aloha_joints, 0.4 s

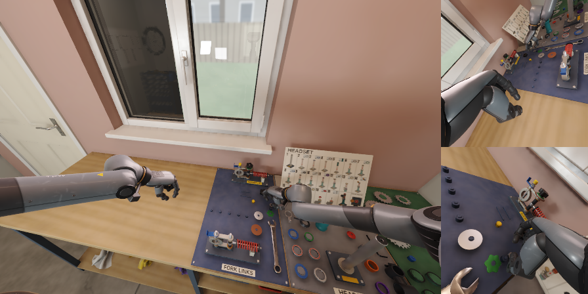R joints 66 52 -108 81 41 -9 55, 634 -179 37, 0 1 -100, 83 55 1, 10, tips 17 28 108, 26 65 109, 6 44 75, -13 40 67. L joints 41 105 -61 135 85 -27 3, 469 267 232, 0 -1 -100, -73 68 -1, 3, tips 17 -32 123, 25 -60 125, 6 -44 75, -13 -40 66. Torso joints 763. Base. Camera 137 13 729, 81 12 -58, 15 -99 0
[0.716, 1.828, -1.072, 2.354, 1.478, -0.471, 0.050, 0.03, 0.017, -0.032, 0.123, 0.025, -0.060, 0.125, 0.006, -0.044, 0.075, -0.013, -0.040, 0.066, 1.155, 0.911, -1.889, 1.411, 0.722, -0.158, 0.959, 0.10, 0.017, 0.028, 0.108, 0.026, 0.065, 0.109, 0.006, 0.044, 0.075, -0.013, 0.040, 0.067, 0.763, 0.000, 0.000, 0.000]

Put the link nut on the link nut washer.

[0.716, 1.828, -1.072, 2.355, 1.478, -0.472, 0.050, 0.04, 0.017, -0.033, 0.123, 0.025, -0.060, 0.125, 0.006, -0.044, 0.075, -0.013, -0.040, 0.066, 1.142, 0.833, -1.944, 1.268, 0.783, -0.071, 0.927, 0.10, 0.017, 0.027, 0.108, 0.025, 0.065, 0.109, 0.006, 0.044, 0.075, -0.013, 0.040, 0.067, 0.763, 0.000, 0.000, 0.000]
